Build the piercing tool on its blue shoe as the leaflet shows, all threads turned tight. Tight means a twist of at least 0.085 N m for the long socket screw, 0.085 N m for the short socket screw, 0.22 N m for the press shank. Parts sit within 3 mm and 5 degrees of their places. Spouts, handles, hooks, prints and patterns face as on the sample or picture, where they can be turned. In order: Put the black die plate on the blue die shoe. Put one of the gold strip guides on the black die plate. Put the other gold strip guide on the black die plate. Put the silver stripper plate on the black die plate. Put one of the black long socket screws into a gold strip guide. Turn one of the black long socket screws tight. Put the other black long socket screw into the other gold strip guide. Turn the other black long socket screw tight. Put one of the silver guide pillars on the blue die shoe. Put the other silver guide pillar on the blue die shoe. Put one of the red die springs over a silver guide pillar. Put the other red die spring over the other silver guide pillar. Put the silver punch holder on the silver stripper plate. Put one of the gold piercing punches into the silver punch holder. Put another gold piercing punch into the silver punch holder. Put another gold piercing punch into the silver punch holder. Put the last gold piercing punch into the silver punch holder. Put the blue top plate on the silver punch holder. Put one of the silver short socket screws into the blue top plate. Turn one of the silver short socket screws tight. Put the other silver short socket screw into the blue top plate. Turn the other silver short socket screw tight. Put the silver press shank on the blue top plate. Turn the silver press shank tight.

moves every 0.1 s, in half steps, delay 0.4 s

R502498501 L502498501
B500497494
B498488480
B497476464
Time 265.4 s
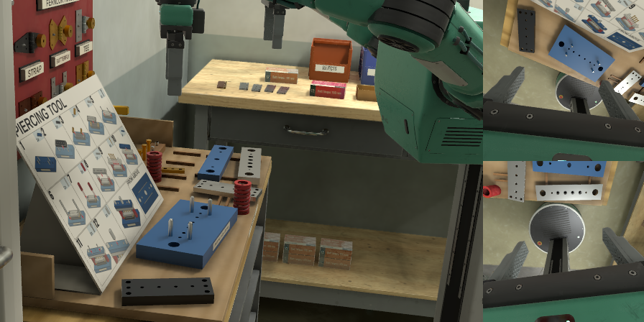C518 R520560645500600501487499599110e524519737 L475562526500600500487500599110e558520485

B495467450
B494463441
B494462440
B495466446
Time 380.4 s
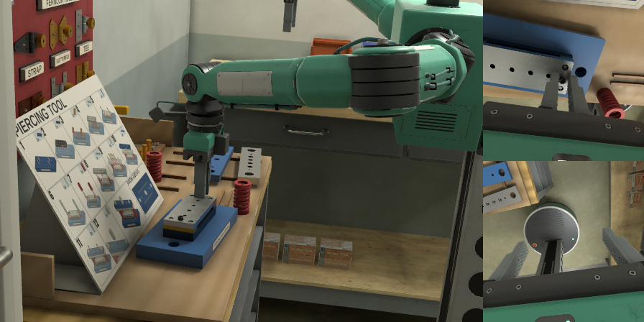C518 R534560715500600500515500599110e574525796 L488622562501600500518500598014e555548501

L503498499500406500500e495496504
L503500499500400500500
L502498501499400502500
L503498502498400499500e496494502
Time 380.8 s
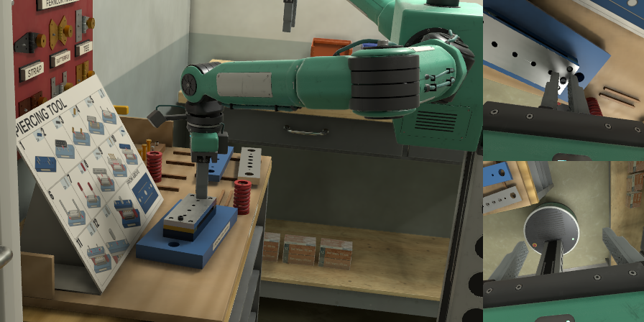C518 R534560714500600500515500599110e574525796 L487622562501600500474500597014e555549500

L503496502498398499500
L502496501499398502500
L502498501499400502500
L503498499500400500500e495494504
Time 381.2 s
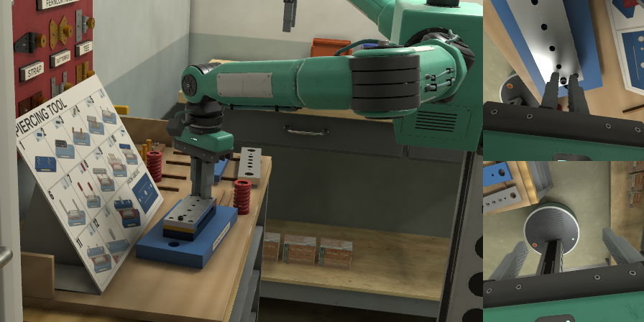C518 R534560714500600500515500599110e574525796 L488622562501600500415501552014e555548501

L503498499500400500500
L502498501500400500500
L502498501498400499500
L502496501497400501500e496494502
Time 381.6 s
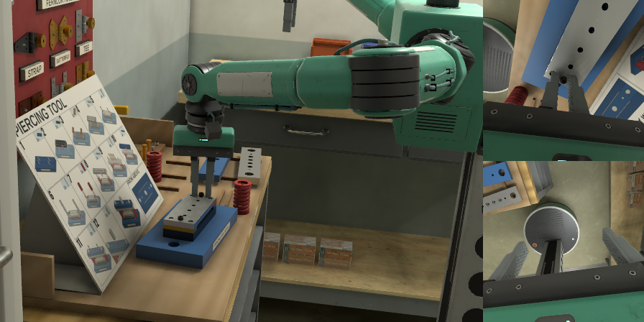C518 R534560714500600500515500599110e574525796 L488622562501600500403501477014e555548501

L502498501499400502500
L502498501500400500500
L503498499500398500500
L502498501497398501500e497492501
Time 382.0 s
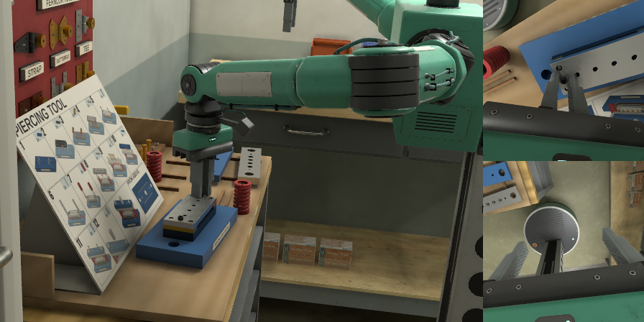C518 R534560714500600500515500599110e574525796 L488622562501600500446501416014e555548501

L502498501498400499500
L502496501500400500500
L503498499499400502500
L502498501499400502500e495494504
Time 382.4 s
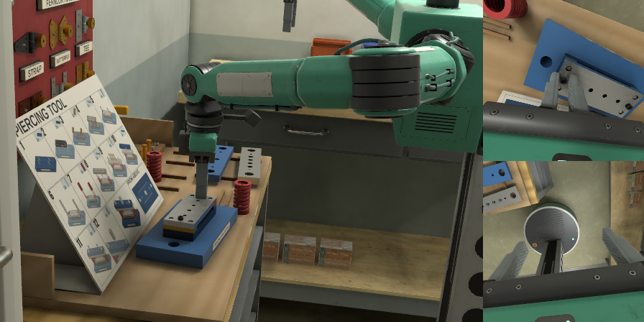C518 R534560714500600500515500599110e574525796 L488622562501600500520500402014e555548501

L503498502498400499500
L502496501498400499500
L502498501500402500500
L503498499500420500500e495494504
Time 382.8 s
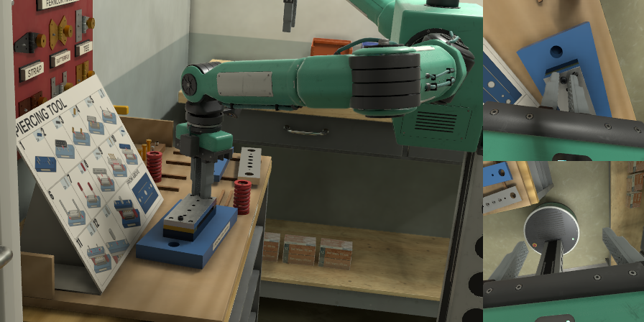C518 R534560714500600500515500599110e574525796 L488622562501600500583500444014e555548501

L503498499500440500500
L502498501500466500500
hold
hold
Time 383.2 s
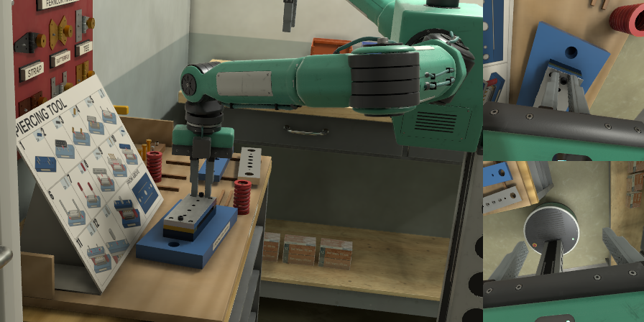C518 R534560714500600500515500599110e574525796 L488622562501600500599499510014e555547501

hold
L502496501499510502486
L503496502499524502500
L504498501500540500500
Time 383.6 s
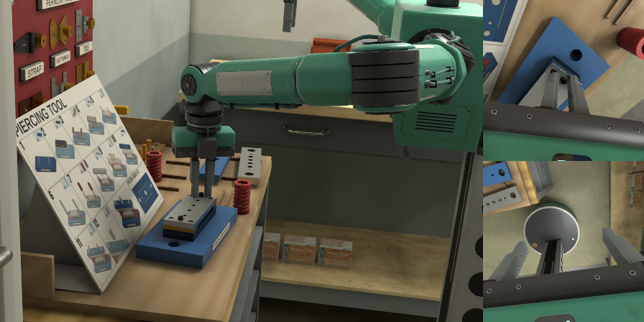C518 R534560714500600500515500599110e574525796 L487622562501600500597499525014e555547501

L503498499500558500500
L502498501500578500500
L502498501500594500500e496496502
L502498501503600499500
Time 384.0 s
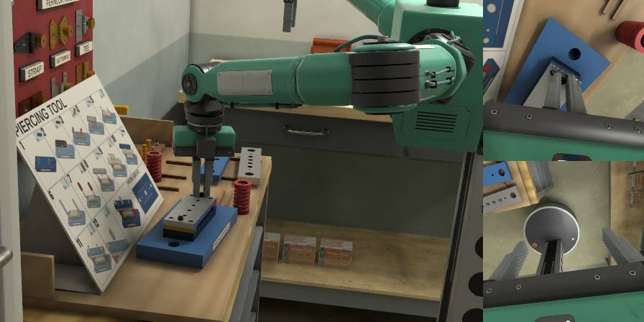C518 R534560714500600500515500599110e574525796 L488622562501600500600499508008e555547501

L502498501503602499500
L502498501502602501500
L502498501502602501500e496498502
L502498501502602501500
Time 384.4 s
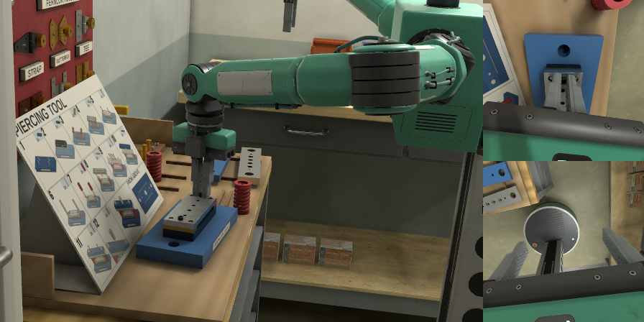C518 R534560714500600500515500599110e574525796 L488622562501600500583499444008e555548501

L502498501502602501500
L502498501502602501500e496500502
L502498501502604501500
L502498501502602501500e495498504
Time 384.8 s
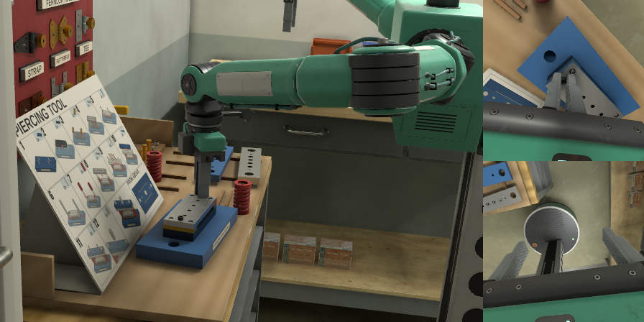C518 R534560714500600500515500599110e574525796 L488622562501600500519500402008e555548501

L502498501503600499500
L502498501503602499500
L502498501503602499500e496498502
L503498502502602501500
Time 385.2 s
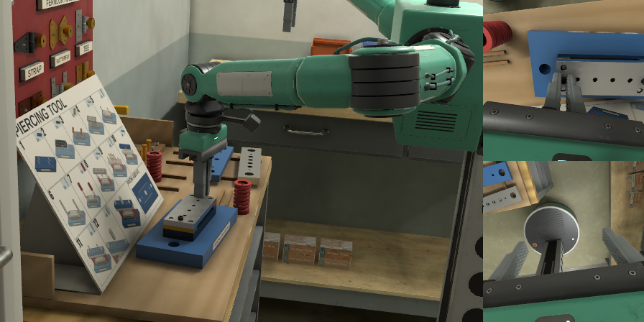C518 R534560714500600500515500599110e574525796 L488622562501600500444500417008e555548501

L503498502502602501500
L503498502501602498500e496496502
L503498502501602498500
L503498502502602501500
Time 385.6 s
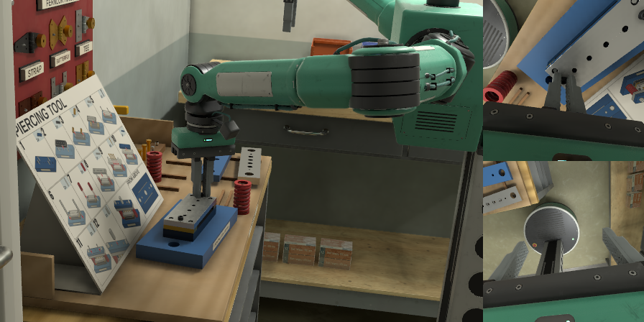C518 R534560714500600500515500599110e574525796 L488622562501600500402501480008e555548501

L503498502503602499500
L503498502501602498500e492496504
L503498502500602500500
L503498502500602500500
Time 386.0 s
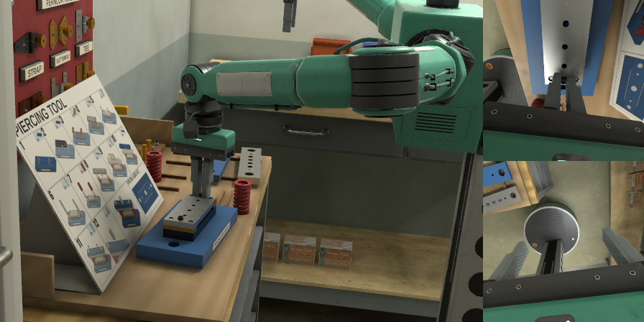C518 R534560714500600500515500599110e574525796 L487622562501600500417501555008e555549500

L503498502502600501500e495496504
L503498502502584501500
L503498502500560500510
L503498502501526498506
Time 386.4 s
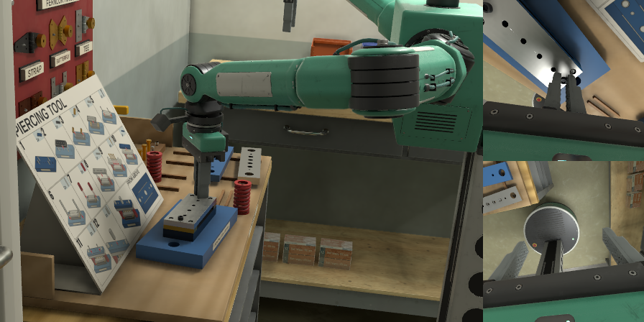C518 R534560714500600500515500599110e574525796 L487622562501600500480501598008e555549501

L503498499500498500500
L503498499500482500500
L502498501500472500500
L502498501500456500500
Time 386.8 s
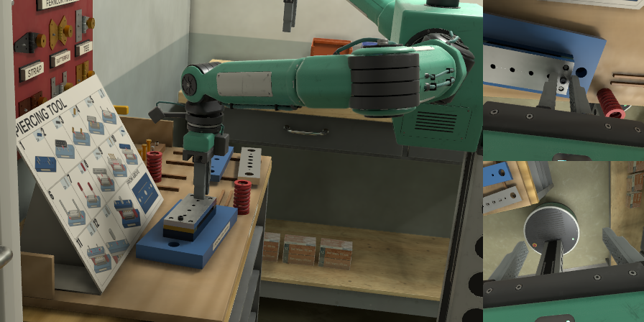C518 R534560714500600500515500599110e574525796 L488622562501600500525500597014e555548501

L502498501500440500500
L502498501498422499500
L502496501497408501500e496492502
L502498501499402502500
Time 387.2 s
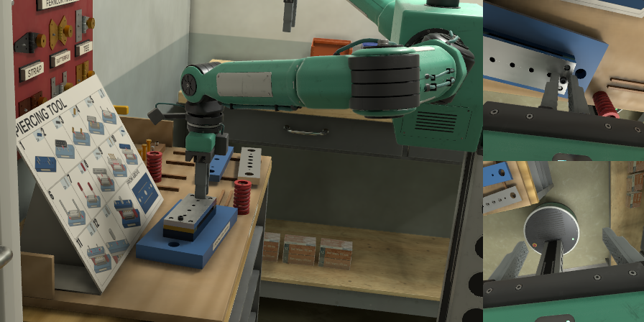C518 R534560714500600500515500599110e574525796 L488622562501600500503500600014e555549501

L502498501500400500500
L503498499500398500500
L503498499500398500500e495496504
L502498501498400499500
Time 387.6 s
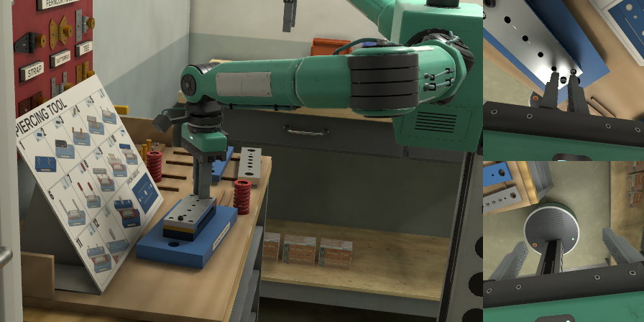C518 R534560714500600500515500599110e574525796 L488622562501600500441501580014e555548501

L502496501497400501500
L503498502499400502500
L503498502500400500500e500494500
L503498499500400500500
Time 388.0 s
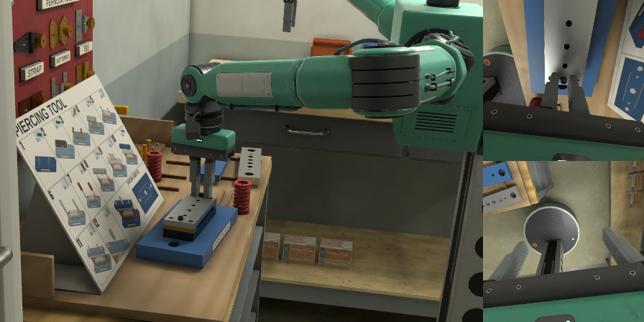C518 R534560714500600500515500599110e574525796 L487622562502600501401502515014e555548501

L500496500498400499500
L502498501498400499500
L502498501497400501500e496494502
L503498499499400502500
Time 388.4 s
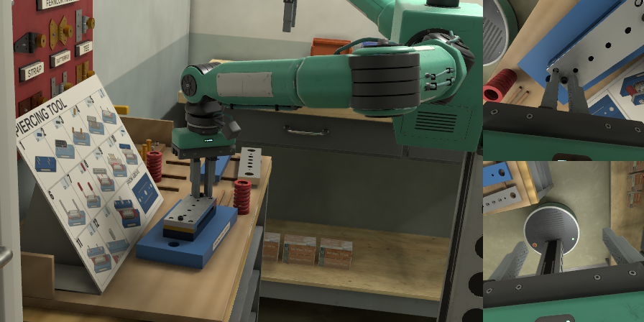C518 R534560714500600500515500599110e574525796 L488622562501600501418502443014e555548501

L502496501499398502500
L503498502498398499500
L502498501498400499500e492494504
L503498499500400500500
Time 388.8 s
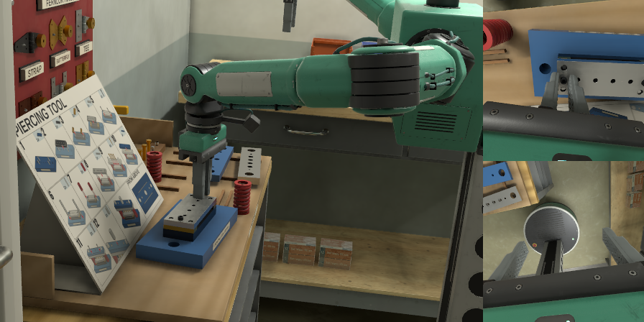C518 R534560714500600500515500599110e574525796 L487622562501600501481501402014e555548501

L502498501500400500500
L502498501498400499500e496494502
L502498501498398499500
L502496501497398501500
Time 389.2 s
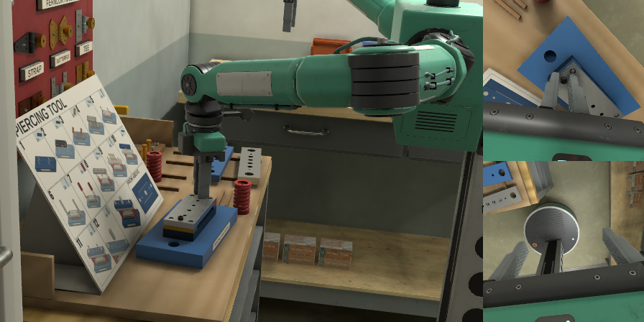C518 R534560714500600500515500599110e574525796 L488622562501600501555500416014e555548500

L503498499497402501500
L503498499500420500500e495494504
L502498501500440500500
L502498501500468500500
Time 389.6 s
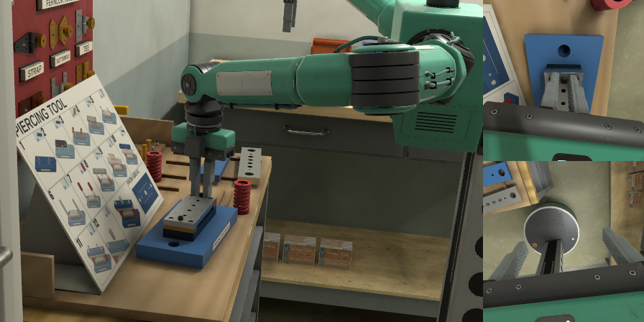C518 R534560714500600500515500599110e574525796 L487621562501600500598499479014e555548501

L502498501500490500500
hold
hold
L504498501500510500486
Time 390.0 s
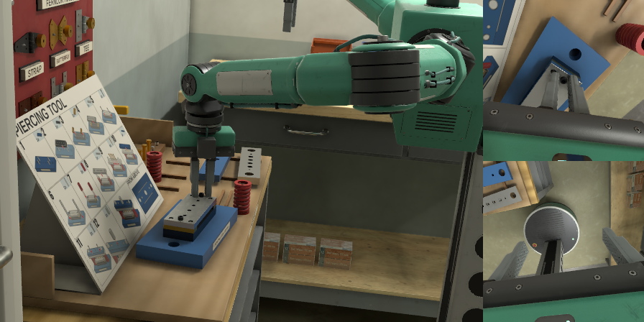C518 R534560714500600500515500599110e574525796 L488622562501600500597499524014e555547501

L503498502500524500500
L502498501500542500500
L502498501502558501500
L502498501502578501500
